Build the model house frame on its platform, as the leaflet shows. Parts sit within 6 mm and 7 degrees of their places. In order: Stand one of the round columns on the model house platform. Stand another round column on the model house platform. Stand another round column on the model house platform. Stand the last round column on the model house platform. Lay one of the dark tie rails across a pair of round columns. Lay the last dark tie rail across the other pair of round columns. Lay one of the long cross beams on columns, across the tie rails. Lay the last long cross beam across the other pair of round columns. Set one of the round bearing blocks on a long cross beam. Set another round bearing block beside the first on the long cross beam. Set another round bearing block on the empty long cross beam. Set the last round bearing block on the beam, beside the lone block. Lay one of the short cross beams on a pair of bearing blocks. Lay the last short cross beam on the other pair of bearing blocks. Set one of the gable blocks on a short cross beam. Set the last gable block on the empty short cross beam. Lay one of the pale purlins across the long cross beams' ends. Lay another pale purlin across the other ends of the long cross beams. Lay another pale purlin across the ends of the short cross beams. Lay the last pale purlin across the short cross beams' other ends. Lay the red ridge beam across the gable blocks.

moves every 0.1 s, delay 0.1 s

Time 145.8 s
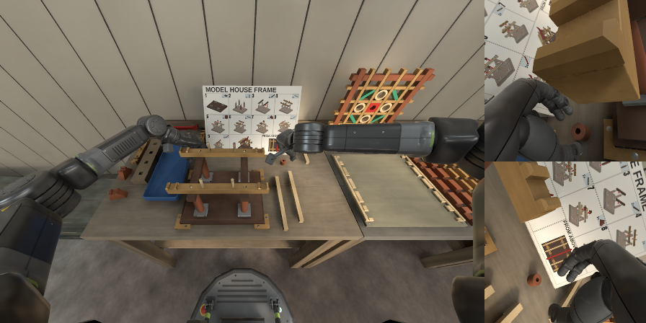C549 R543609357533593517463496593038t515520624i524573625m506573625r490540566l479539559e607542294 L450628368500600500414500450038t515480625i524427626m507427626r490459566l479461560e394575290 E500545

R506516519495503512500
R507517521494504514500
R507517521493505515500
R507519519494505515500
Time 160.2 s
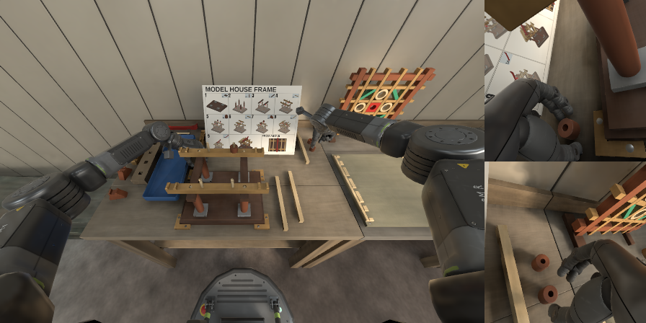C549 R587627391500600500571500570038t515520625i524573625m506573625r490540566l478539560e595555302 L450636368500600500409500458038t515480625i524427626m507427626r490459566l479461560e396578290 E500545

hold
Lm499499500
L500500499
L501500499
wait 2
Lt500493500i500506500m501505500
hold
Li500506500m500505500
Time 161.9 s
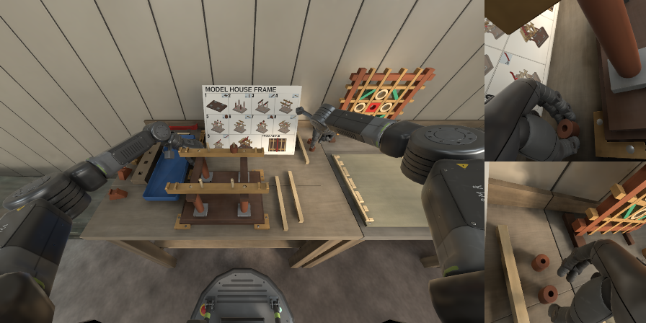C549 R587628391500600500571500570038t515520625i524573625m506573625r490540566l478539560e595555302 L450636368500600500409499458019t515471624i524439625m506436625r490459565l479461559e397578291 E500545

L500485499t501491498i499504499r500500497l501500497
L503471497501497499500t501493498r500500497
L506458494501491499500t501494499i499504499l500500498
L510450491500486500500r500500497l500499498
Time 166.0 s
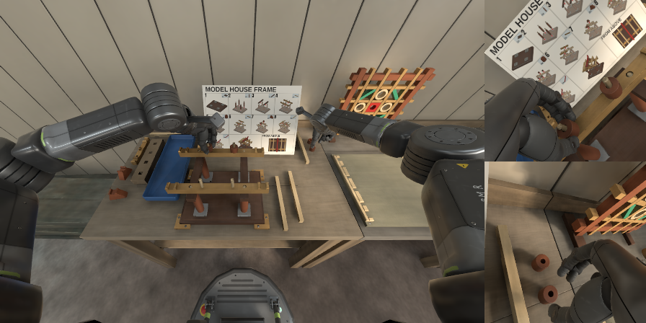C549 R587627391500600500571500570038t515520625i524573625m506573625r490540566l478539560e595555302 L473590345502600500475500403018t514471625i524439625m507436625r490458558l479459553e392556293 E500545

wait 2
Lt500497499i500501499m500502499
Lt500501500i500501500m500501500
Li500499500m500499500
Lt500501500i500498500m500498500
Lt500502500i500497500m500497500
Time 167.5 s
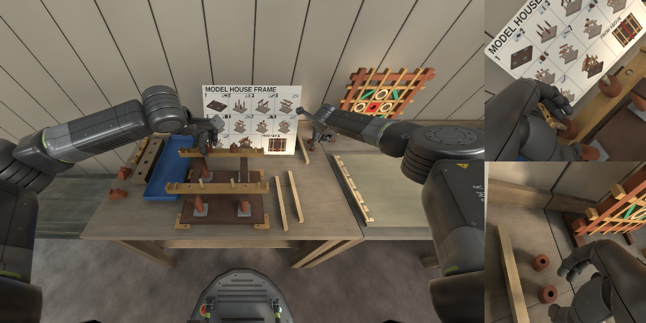C549 R587627391500600500571500570038t515520625i524573625m506573625r490540566l478539560e595555302 L473591345502600500475500403038t515480625i524427625m507426625r490459564l478460557e392557293 E500545

L499480499l500500501
L492470499500501500500l500500501
L479469497500502501500
L464475493500504501500
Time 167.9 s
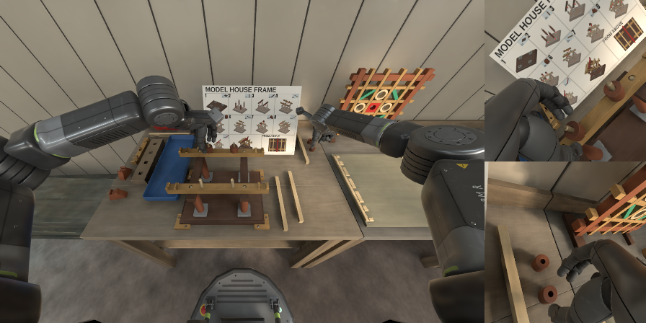C549 R587628391500600500571500570038t515520625i524573625m506573625r490540566l478539560e594555302 L472585345502600499474500403038t515480625i524427625m507426625r490459566l478460559e392553293 E500545

L452484486500506501500l501501501
L445493480500507500500
L443499476500507500500
L443503475500507500500
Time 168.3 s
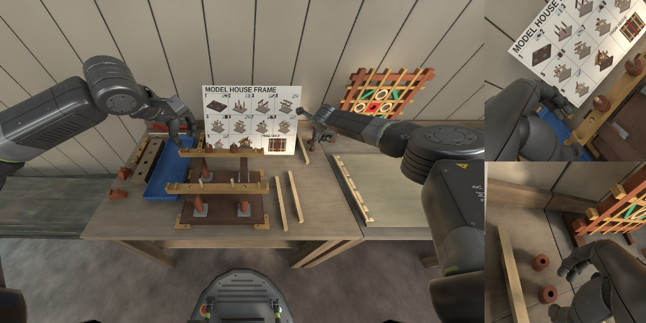C549 R587628391500600500571500570038t515520625i524573625m506573625r490540566l478539560e595555302 L455578341501600500468500405038t515480625i524427625m507426625r490459566l479461560e380551281 E500545

L446504476500507501500
L451503479500506501500
L460501483
L474500489499502500500
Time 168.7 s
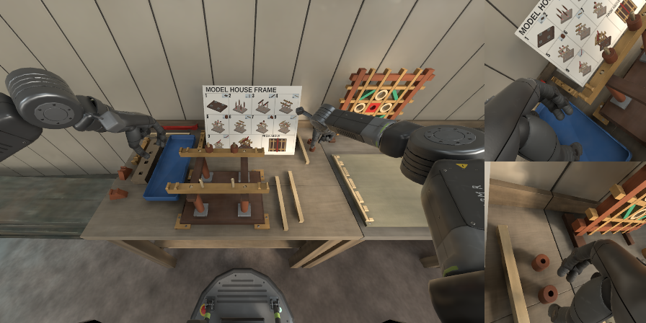C549 R587627392500600500571500570038t515520625i524573625m506573625r490540566l478539560e595555302 L434579332500600500459500409039t515480625i524427625m507426625r490459566l479461560e368552259 E500545

L489499495
hold
hold
hold
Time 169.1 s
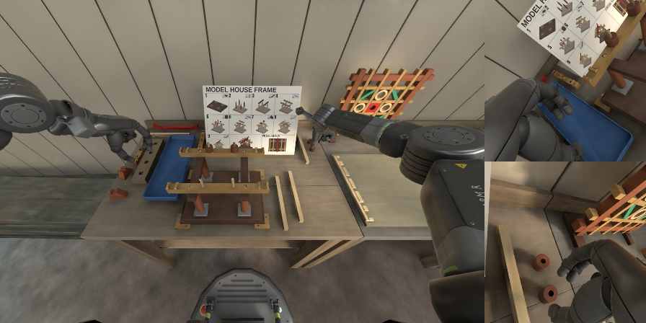C549 R587628392500600500571500570038t515520625i524573625m506573625r490540566l478539560e595555302 L427580329500600499457499410039t515480625i524427625m507426625r490459566l479461560e365552252 E500545

hold
hold
R500506499
R499513500500499500500
R499518500 L500499499
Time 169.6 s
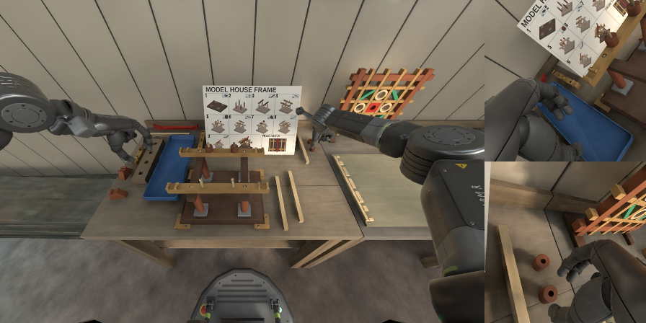C549 R587628392500600500571500570038t515520625i524573625m506573625r490540566l478539560e594555302 L427580329500600499458499409039t515480625i524427625m507426625r490459566l479461560e365552252 E500545

R500517500
R500514499
R500509499
R500504499
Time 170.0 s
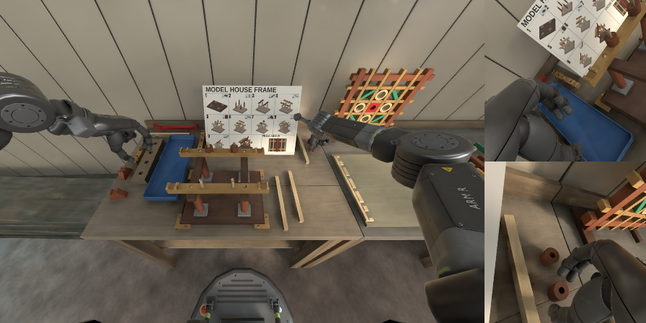C549 R586635392500600500570500571038t515520625i524573625m506573625r490540566l478539560e593560303 L427580329500600499458499409039t515480625i524427625m507426625r490459566l479461560e365552252 E500545

hold
R501499499
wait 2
Rt500506500i500495500m500496500
hold
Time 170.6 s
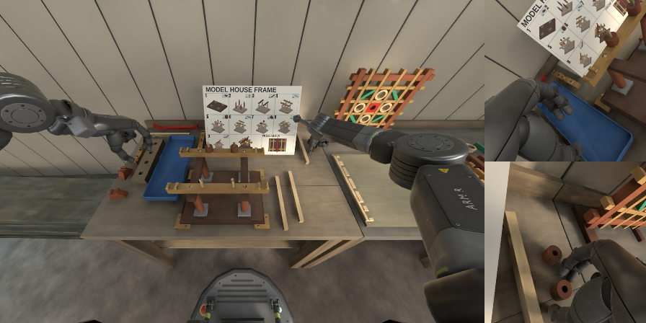C549 R586636392500600500570500571038t515520625i524573625m506573625r490540566l478539560e592560303 L427580329500600499458499409039t515480625i524427625m507426625r490459566l479461560e365552252 E500545

Rt500506500i500495500m500496500
Rt500505500i500495500m500496500
Rt500505500i500495500m500496500
Rt500505500i500495500m500496500
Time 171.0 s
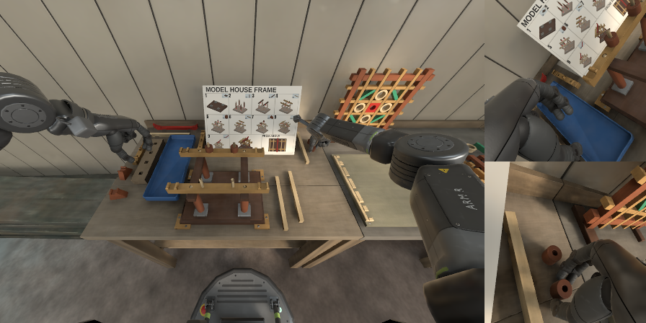C549 R586636392500600500570500571024t515528625i524566625m506568625r490540566l478539560e592560303 L427580329500600499458499409039t515480625i524427625m507426625r490459566l479461560e365552252 E500545

Rt500502500m500496500
Rt500500499i499500500m500496501
Rm500495500
Rt501507498i499497499m500500499
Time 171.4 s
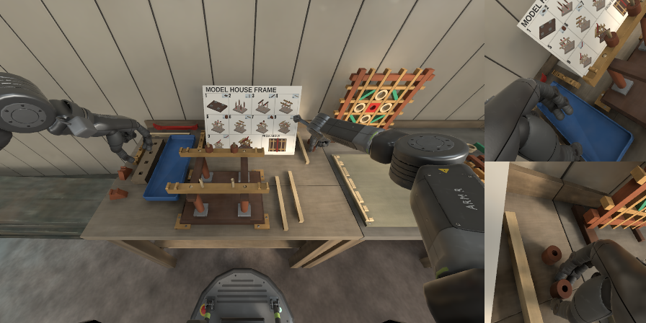C549 R586636392500600500570500571021t515528625i524564626m506563626r490540566l478539560e592560303 L427580329500600499458499409039t515480625i524427625m507426625r490459566l479461560e365552252 E500545

Rt501512498i499494499m500499498r500501498l501501498
Rt501509499i500495499m500501499r500500497
R500494499m500499500l501500497
R500487499i499494498r500500497l500500498
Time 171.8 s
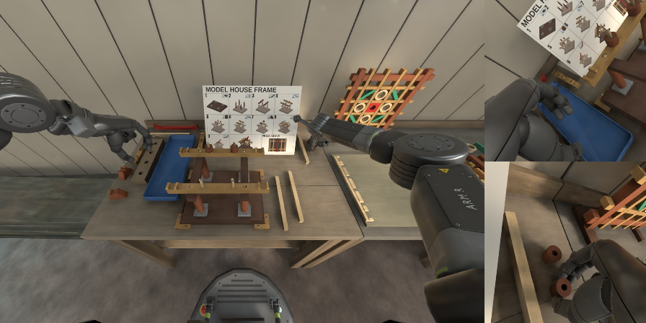C549 R586636392500600500570500571018t515531624i524564626m506564625r490540564l479540558e592560303 L427580329500600499458499409039t515480625i524427625m507426625r490459566l479461560e365552252 E500545

R495479495501499500500t501506498m500498499r500500497l500500498
R488475487501497500500l500500498e514481495
R478473477500495500500r500501498l500500498e518476491
R470470469500494500500t501508499r500501498l500501498
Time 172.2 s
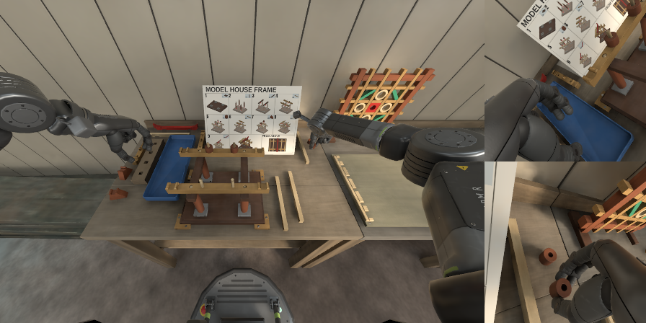C549 R583629389500600501569499573018t515530624i524564626m506563624r490540561l479540555e596556301 L427580329500600499458499409039t515480625i524427625m507426625r490459566l479461560e365552252 E500545

R464470465499492500500t501509499i499494499l500501498
R462470463499491500500t501509498m500498500r500501498
R462471463499490500500t502509497i499493498l500501498
R461472463500490500500r499501498e509481492
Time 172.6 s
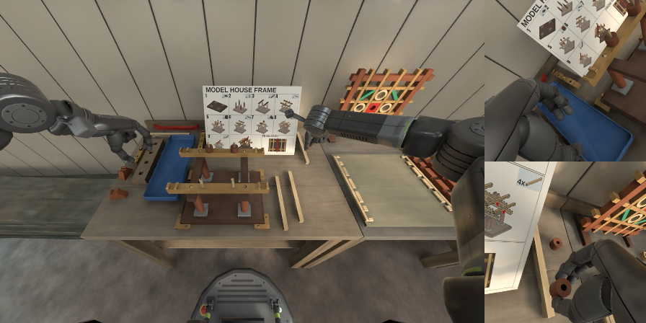C549 R569618376501600501560499580018t514531625i524564626m507563625r490541558l478541553e603547297 L427580329500600499458499409039t515480625i524427625m507426625r490459566l479461560e365552252 E500545

R461472463500490500500e504482495 Le499498499
R460473462499489500500e501483497
R460472462499488500500r500501499l500500499e499484498
R460473463499488501500e496485500
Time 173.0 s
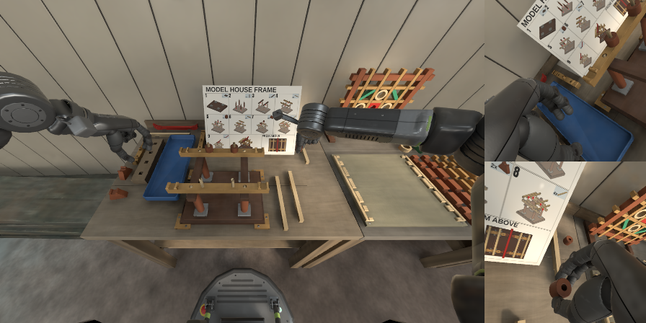C549 R554607361501600501549499587018t515531624i524564626m507563625r490542557l478541552e605540295 L427580329500600499458499409039t515480625i524427625m507426625r490459566l479461560e365551252 E500545

R460473463499488501500e494483501
R460473463499488500500
R460472463500488500500
R460473463500488500500
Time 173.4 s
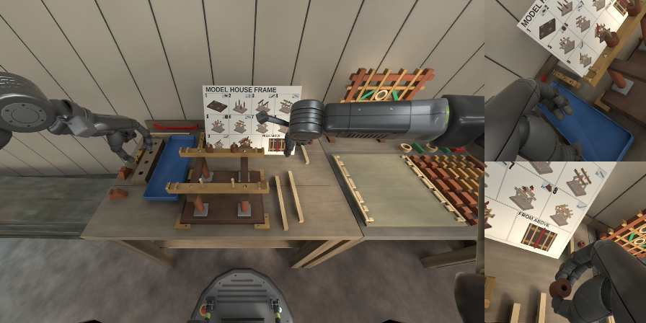C549 R538596347501600501534499594018t515531624i524564626m507563625r490543556l478541551e603534295 L427580329500600499458499409039t515480625i524427625m507426625r490459566l479461560e365551252 E500545

R459475463499489500500
R459476464499489500500e477480508
R458477464499489500500
R457478464500490501500
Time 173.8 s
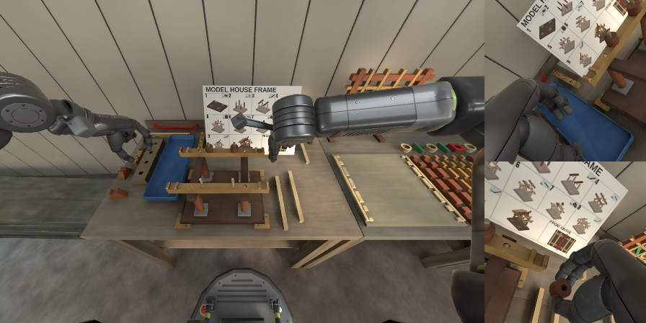C549 R522587333501600501519499598018t515531624i524564626m507563625r490543556l478541551e596528298 L427580329500600499458499409039t515480625i524427625m507426625r490459566l479461560e365551252 E500545

R456479464500490501500
R456481464500491500500
R458483465499492500500
R461486468499493500500e460483505
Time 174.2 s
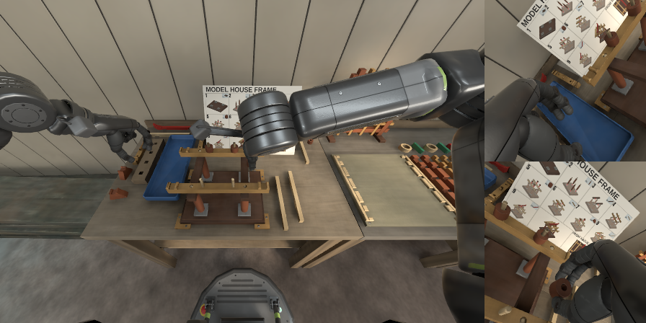C549 R504579319501600501506499600018t515531624i524564626m507563625r490543556l478541551e583521302 L427580329500600499458499409039t515480625i524427625m507426625r490459566l479461560e365551252 E500545

R470492475499495501500
R482501484500497500500
R493506492
R498505497500499501500
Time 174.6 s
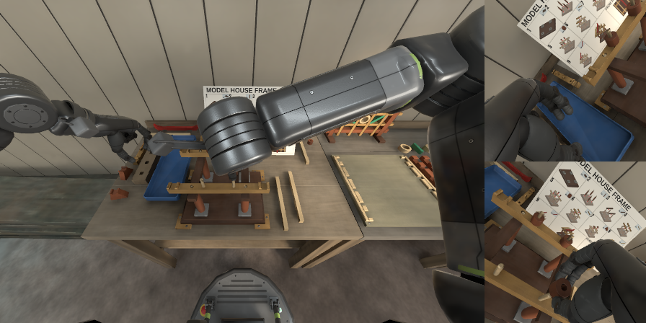C548 R494578311501600500500500600018t515531624i524564626m507563625r490543556l478541551e571516304 L427580330500600499458499409039t515480625i524427625m507426625r490459566l479461560e366551252 E500545

hold
hold
R501499499500500500500
hold
R503502499501500500500
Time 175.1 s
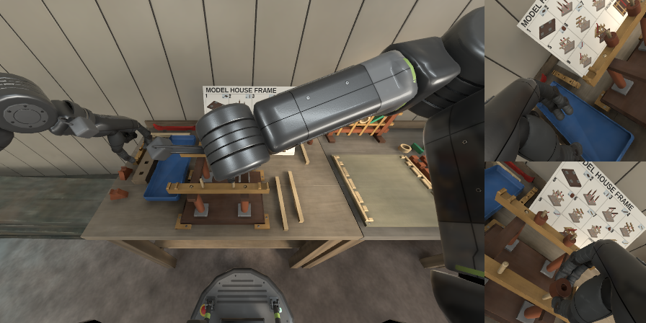C548 R493579310500600500499500600018t515531624i524564626m507563625r490543556l478541551e570517304 L427580330500600499458499409039t515480625i524427625m507426625r490459566l479461560e366551252 E500545

R504505499502500501500
R504506498502500501500
R503504499
R502504499
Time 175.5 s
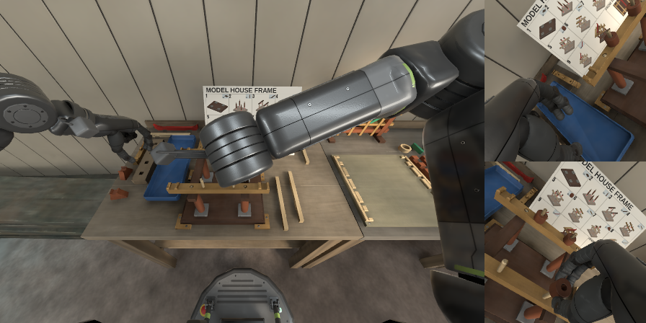C548 R494581310500600502500498600018t515531624i524564626m507563625r490543556l478541551e570518304 L427580330500600499458499409039t515480625i524427625m507426625r490459566l479461560e366551252 E500545

R501505499
R501506499
R501505500
R501503500
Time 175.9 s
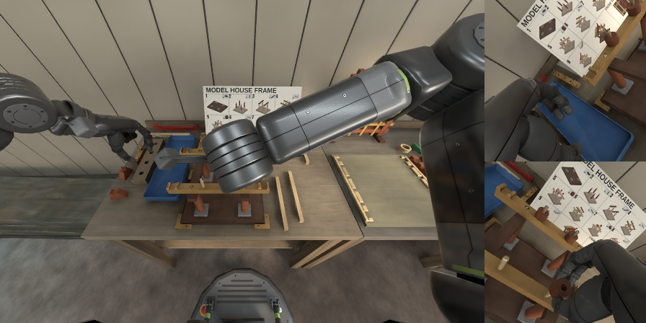C548 R494583310500600502499498600018t515531624i524564626m507563625r490543556l478541551e570519305 L427580330500600499458499409039t515480625i524427625m507426625r490459566l479461560e366551252 E500545

hold
hold
hold
R501503499501500501500
R501508498
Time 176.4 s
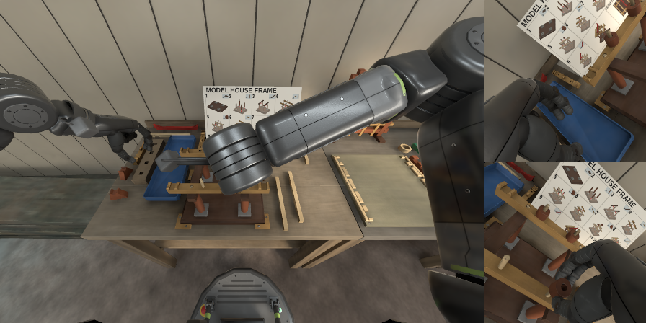C548 R494584310500600502499498600018t515531624i524564626m507563625r490543556l478541551e570520305 L427580330500600499458499409039t515480625i524427625m507426625r490459566l479461560e366551252 E500545

R501511498
R501510499
R501509499
R501508499
